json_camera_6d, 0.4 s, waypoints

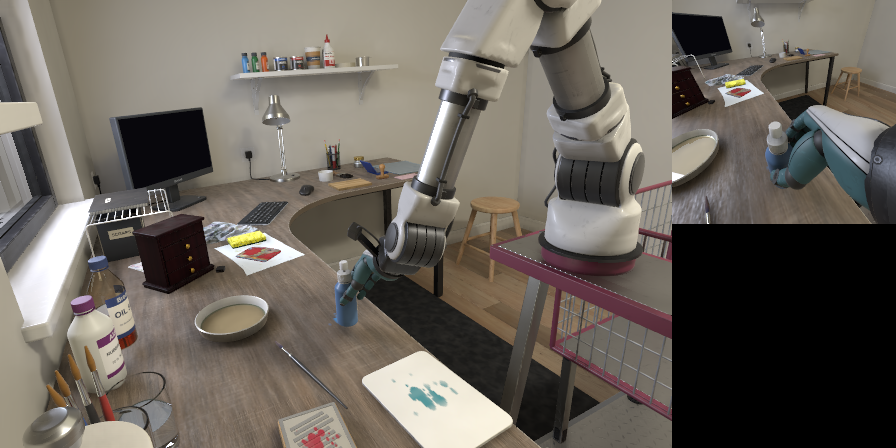R 24 133 789, -52 75 41, 23 -33 91, 35, tips 15 21 124, 21 71 125, 4 71 125, -12 65 122. Camera 1224, -7 -94 -32
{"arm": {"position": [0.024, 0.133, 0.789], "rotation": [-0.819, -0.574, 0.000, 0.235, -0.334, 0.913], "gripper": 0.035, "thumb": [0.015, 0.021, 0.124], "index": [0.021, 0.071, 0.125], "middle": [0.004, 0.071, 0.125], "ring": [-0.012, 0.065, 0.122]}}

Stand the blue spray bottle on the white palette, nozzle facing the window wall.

{"arm": {"position": [0.012, 0.128, 0.745], "rotation": [-0.830, -0.463, -0.313, -0.179, -0.310, 0.934], "gripper": 0.021, "thumb": [0.016, 0.037, 0.121], "index": [0.020, 0.060, 0.122], "middle": [0.004, 0.065, 0.123], "ring": [-0.012, 0.066, 0.122]}}
